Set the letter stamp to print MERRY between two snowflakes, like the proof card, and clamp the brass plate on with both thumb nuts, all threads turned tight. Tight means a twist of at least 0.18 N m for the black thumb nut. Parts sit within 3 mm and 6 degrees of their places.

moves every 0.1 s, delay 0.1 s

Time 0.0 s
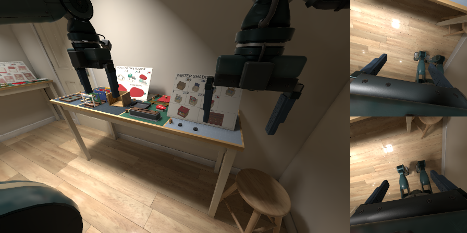C529 R533535301500600499593499463110e592493256 L442531342500600500593500463110e400494282 E522529

hold
R500499500 L500499500
R500495500e500495500 L500495500e500495500
R500490500e500489500 L500490500e500489500
R500485500e500484500 L500485500e500484500
R500481500e500481500 L500481500e500481500
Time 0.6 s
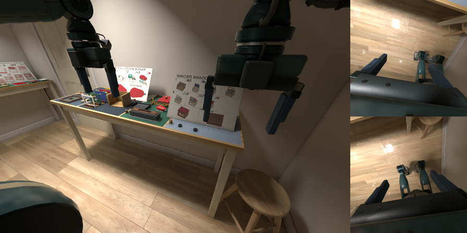C529 R533535301500600499593499463110e592493255 L442531342500600500593500463110e400494282 E522529

R500477500e500479500 L500477500e501478500
R500473500e499477500 L500473500e502477500
R500474500e499477500 L500474500e502477500
R500477500e500478500 L500477500e500478500
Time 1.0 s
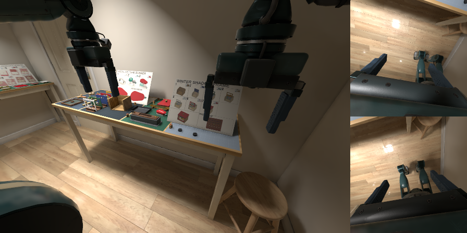C529 R533534301500600499593499463110e591492255 L442530342500600500593500463110e401493282 E522529

R500479500e500478500 L500480500e500479500
R500479500e500479500 L500479500e500479500
R500480500e500479500 L500480500e500479500
R500480500e500479500 L500479500e500479500
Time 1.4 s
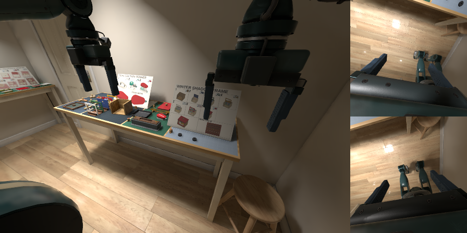C529 R533533301500600499593499463110e591492255 L442529342500600500593500463110e401493282 E522529

R500478500e500479500 L500479500e500479500
R500478500e500479500 L500479500e500479500
R500480500e500479500 L500480500e499480500
R500480500e500479500 L500479500e500479500
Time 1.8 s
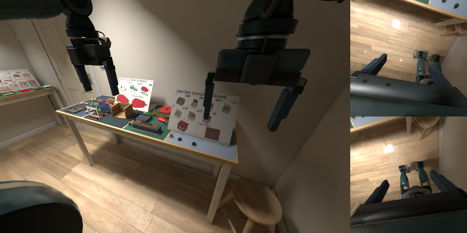C529 R533533301500600499593499463110e591492255 L442529342500600500593500463110e401493282 E522529

R500480500e500479500 L500480500e500479500
R500479500e500479500 L500479500e500479500
R500479500e500479500 L500479500e500479500
R500479500e500479500 L500479500e500479500
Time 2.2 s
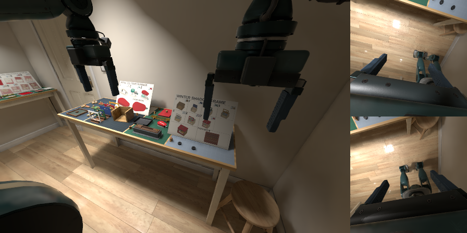C529 R533534301500600499593499463110e591492255 L442529342500600500593500463110e401493282 E522529

R500480500e500480500 L500480500e500479500
R500480500e500480500 L500480500e499480500
R500480500e500480500 L500480500e499480500
R500479500e500479500 L500479500e500479500
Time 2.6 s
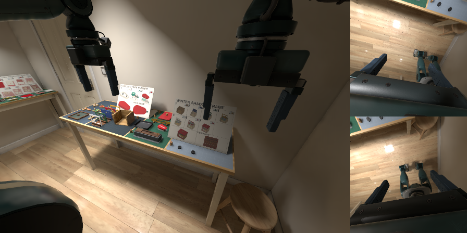C529 R533533301500600499593499463110e591491255 L442529342500600500593500463110e401492282 E522529

R500479500e500479500 L500479500e500479500
R500480500e500479500 L500480500e500479500
R500482500e501480500 L500483500e499480500
R500487500e502482501 L500487500e498483500
